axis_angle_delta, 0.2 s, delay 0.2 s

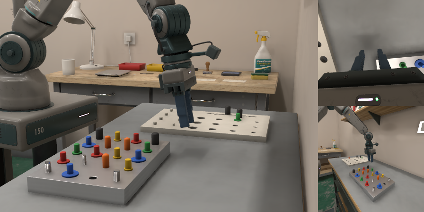R 590 -37 81, 18 2 -98, 15 -99 1, 31. Camera 941 -878 315, -44 87 -22, 89 45 0

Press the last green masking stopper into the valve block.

position: 1.4 10.6 0.0; rotation: 0.75 -0.16 0.64 0.6
